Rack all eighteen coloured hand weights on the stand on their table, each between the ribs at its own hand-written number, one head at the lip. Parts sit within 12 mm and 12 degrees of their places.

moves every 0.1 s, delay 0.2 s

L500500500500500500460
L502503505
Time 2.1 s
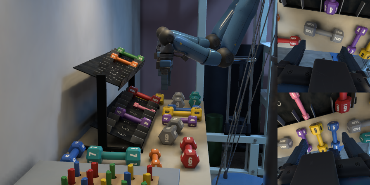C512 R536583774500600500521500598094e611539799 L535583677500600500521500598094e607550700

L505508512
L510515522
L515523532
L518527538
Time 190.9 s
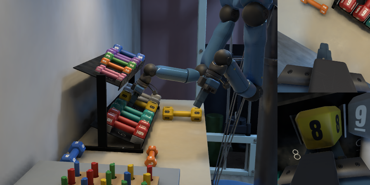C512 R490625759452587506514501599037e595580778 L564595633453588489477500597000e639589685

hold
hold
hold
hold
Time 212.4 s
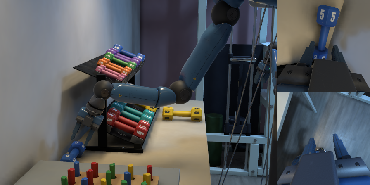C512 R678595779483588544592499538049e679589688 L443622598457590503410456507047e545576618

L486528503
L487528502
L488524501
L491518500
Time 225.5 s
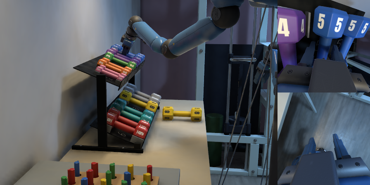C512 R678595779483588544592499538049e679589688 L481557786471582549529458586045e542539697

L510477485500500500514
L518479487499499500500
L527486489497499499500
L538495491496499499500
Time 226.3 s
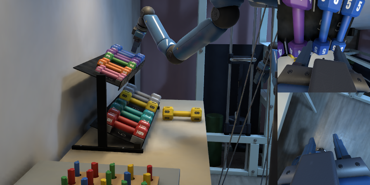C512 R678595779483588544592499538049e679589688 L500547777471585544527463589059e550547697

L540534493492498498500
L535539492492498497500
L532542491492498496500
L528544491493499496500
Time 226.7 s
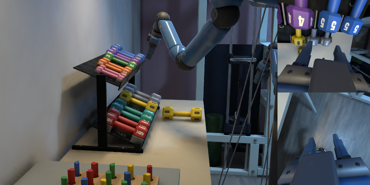C512 R678595779483588544592499538049e679589688 L520559774471590533522472593059e562555696

L526546490493499496500
L524546489494499496500
L524545489494499495500
L524546488494499495500
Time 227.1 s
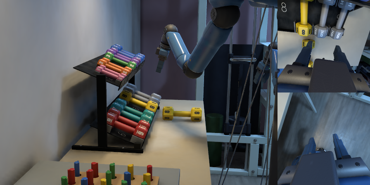C512 R678595779483588544592499538049e679589688 L533579770476595522519482597059e569564691

L524546488494499495500
L524545487494500495500
L525544487494500494500
L525542487494499494500
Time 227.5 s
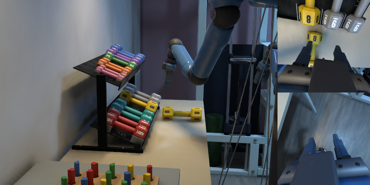C512 R678595779483588544592499538049e679589688 L544599764483598513516490598059e575570685

L523538488494500495500
L519530490496500496500
L512519493498500497500
L506510496
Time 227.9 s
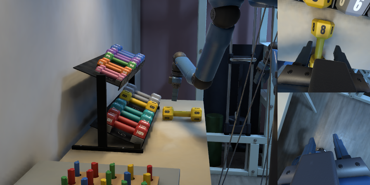C512 R678595779483588544592499538049e679589688 L554618759491600503515498599059e578574680

hold
hold
L500499500499500500500
hold
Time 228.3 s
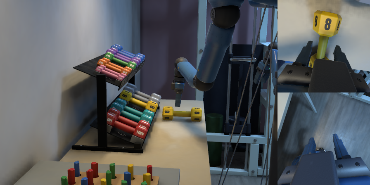C512 R678595779483588544592499538049e679589688 L558624757493600501515500599059e579575679

L500499500500500500500
L499501500
L499507500
L498515500
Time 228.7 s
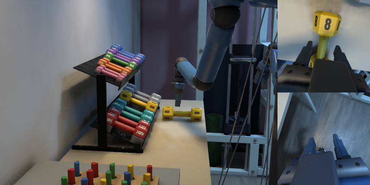C512 R678595779483588544592499538049e679589688 L558624757493600501515500599059e579575679

L497525500
L496533501
L496532501501500500500
L496527501
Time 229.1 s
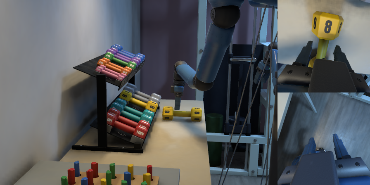C512 R678595779483588544592499538049e679589688 L557630757493600501515500599059e579575679

L496521500
L496514500
L498507500
hold
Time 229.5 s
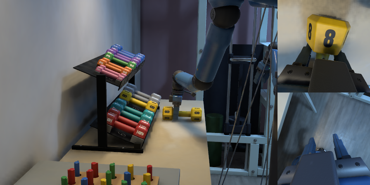C512 R678595779483588544592499538049e679589688 L555643757493600501515500599059e578575680

L499502501500500500460
L499501500500500500460
L499500500500500500460
hold
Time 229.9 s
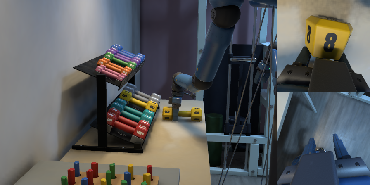C512 R678595779483588544592499538049e679589688 L555645757493600501515500599060e578574680

L499500500500500500460
L498500500500500500460
L498500501501500500490
L498500501500500500490
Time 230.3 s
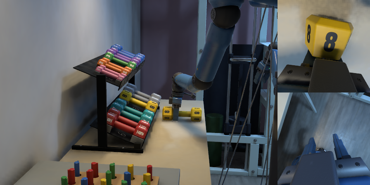C512 R678595779482588544592499538049e679589688 L555645757493600501515500599037e578574680

L498500501500500500490
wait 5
L498495501501500501500
L498491501501500502500
L498487501501500504500
L498484501502500507500
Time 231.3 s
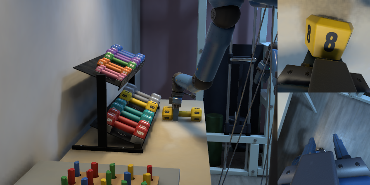C512 R678595779483588544592499538049e679589688 L555645757493600501515500599037e578575680

L499481502502501511500
L499480502502501512500
L500481502503501512500
L501475501503500512500
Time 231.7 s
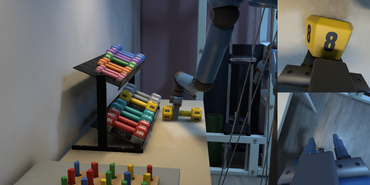C512 R678595779483588544592499538049e679589688 L555643757487599502515500599037e580576678

L502475501503500514500
L504476501503501515500
L506478500503500516500
L507478500503500518500
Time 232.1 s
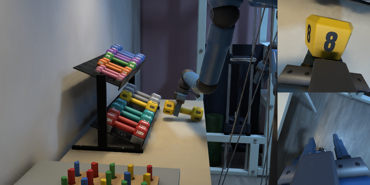C512 R678595779483588544592499538049e679589688 L555637757471596505515500599037e584578675

L508479499503500520500
L508481499503500521500
L509483498503500520500
L510484498503499519500
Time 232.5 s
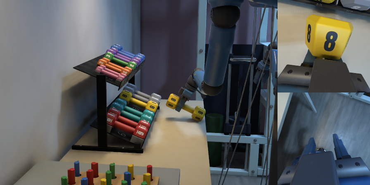C512 R678595779483588544592499538049e679589688 L558630757450586508516500599037e589580672

L513481497503499517500
L518477497503499514500
L524473496502500512500
L527469496501500508500
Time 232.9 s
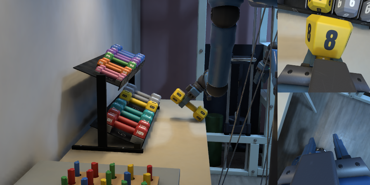C512 R678595779483588544592499538049e679589688 L562623756430571511515500599037e594581670

L522467497501500505500
L513468498502499503500
L506470498
L499470497
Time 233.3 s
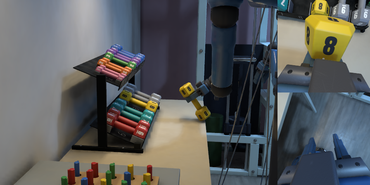C512 R678595779483588544592499538049e679589688 L571615755420558512516501599037e599581669

L488474494500500498500
L478479490
L466482485
L459482482
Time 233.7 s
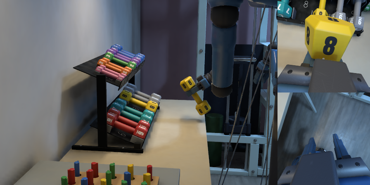C512 R678595779483588544592499538049e679589688 L569606754419558512515501599037e599581668

L456482481
L456481481
L456480481
L456479481
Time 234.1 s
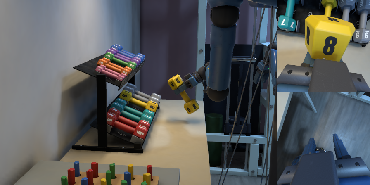C512 R678595779483588544592499538049e679589688 L550603747419558512515501599037e592584661

L456479481
L457479481
L462481483
L469482485
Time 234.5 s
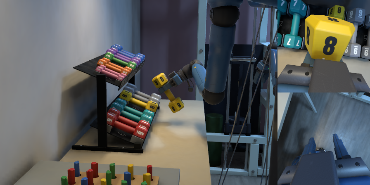C512 R678595779483588544592499538049e679589688 L528599739419558512515501599037e587586655

L479483489
L488483493
L497485497
hold
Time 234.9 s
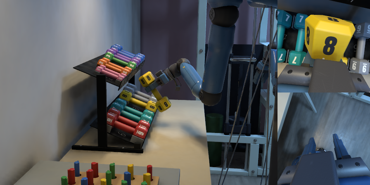C512 R677595779483588544592499538049e679589688 L512597733419558512515501599037e583587653

L506488500501499498500
hold
hold
L505489498500500497500
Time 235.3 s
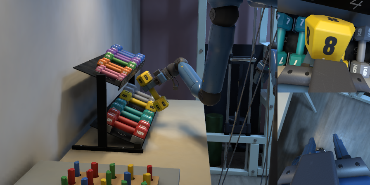C512 R678595779483588544592499538049e679589688 L510596732419558512514501599037e583586653

hold
L501490499501500497500
L495493500501500497500
L487498501500500497500
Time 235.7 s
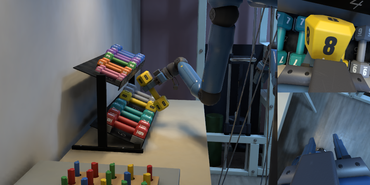C512 R678595779483588544592499538049e679589688 L510596732420559511514501599037e583586653

L481503502500500496500
L479507502
L479510502500501495500
L483512502499501492500
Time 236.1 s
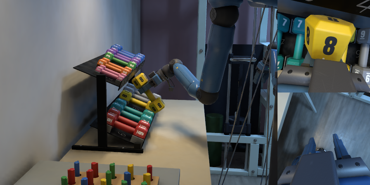C512 R678595779483588544592499538049e679589688 L503600733421560511514500599037e580586655

L487511502499500489500
L492510502499500486500
L495509501499500486500
L495511501500500488500
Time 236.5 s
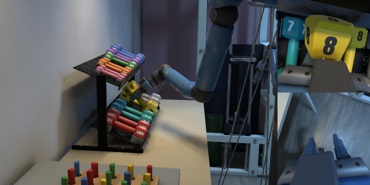C512 R677595779483588544592499538049e679589688 L492611735426567511515500599037e575584659

L493514501500500490500
L495512501500500492500
L498508500500500494500
L498505500500500497500
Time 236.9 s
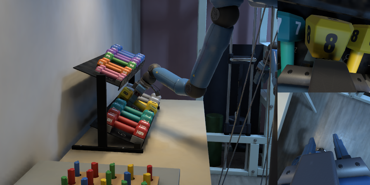C512 R678595779483588544592499538049e679589688 L488619736443581509515500599037e567580665

L499503500500500499500
L500500499500500501500
L500499499500500502500
L501498500500500502500
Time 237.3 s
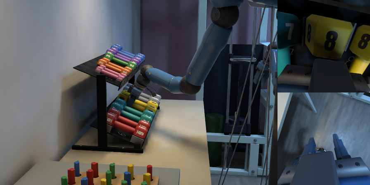C512 R678595779483588544592499538049e679589688 L487625736454589508515499599037e563577668

hold
hold
L501497499
hold
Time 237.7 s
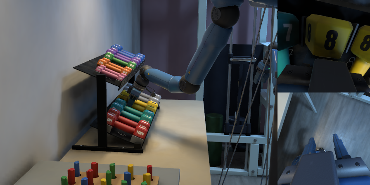C512 R678595779483588544592499538049e679589688 L487626736455589507515499599037e562577668

L499503500501500505512
hold
hold
L500504499
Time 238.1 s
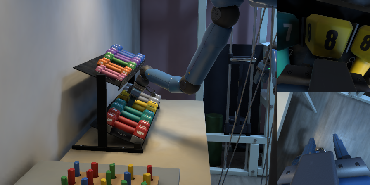C512 R678595779483588544592499538049e679589688 L487626736454589508515499599037e562577668

hold
hold
hold
R499501504499503500496 L504498498
